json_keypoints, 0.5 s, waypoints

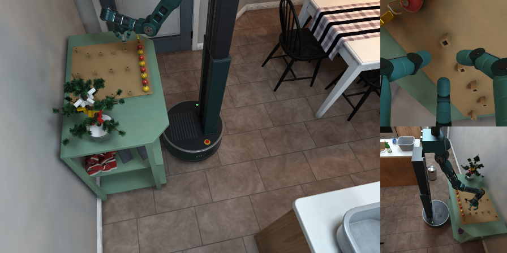R 418 -285 959, 2 -17 -98, 87 49 -7, 38, tips 0 -27 152, 24 14 153, -24 14 153. Base. Camera 288 1121 2048, -12 -52 -85, -98 20 2
{"arm": {"points": [415.7, -264.0, 1077.5, 393.5, -298.7, 961.1, 443.4, -270.4, 957.4], "thumb": [0.0, -26.7, 152.4], "index": [23.6, 13.6, 152.9], "middle": [-23.6, 13.6, 152.9]}, "base": [0.0, 0.0, 0.000]}

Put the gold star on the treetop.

{"arm": {"points": [347.1, -277.9, 1022.7, 319.4, -346.4, 923.9, 376.4, -342.6, 921.9], "thumb": [0.0, -26.1, 153.1], "index": [23.0, 13.3, 152.9], "middle": [-23.1, 13.4, 152.9]}}
